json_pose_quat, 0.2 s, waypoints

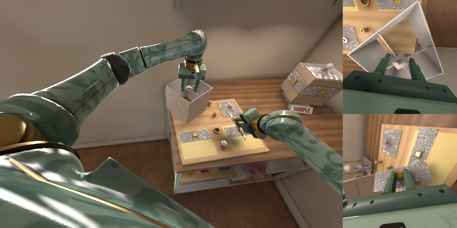R 566 -67 110, 52 36 -78, -26 -80 -54, 21. L 581 202 181, 2 2 -100, -44 90 1, 50. Base. Camera 125 38 570, 55 32 -77, 50 -87 0
{"right": {"position": [0.566, -0.067, 0.110], "rotation": [0.244, -0.921, 0.202, -0.227], "gripper": 0.021}, "left": {"position": [0.581, 0.202, 0.181], "rotation": [0.012, -0.224, 0.975, 0.009], "gripper": 0.050}, "base": [0.000, 0.000, 0.000]}

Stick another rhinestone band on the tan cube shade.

{"right": {"position": [0.566, -0.049, 0.118], "rotation": [0.256, -0.901, 0.306, -0.172], "gripper": 0.000}, "left": {"position": [0.581, 0.202, 0.182], "rotation": [0.012, -0.218, 0.976, 0.007], "gripper": 0.040}}
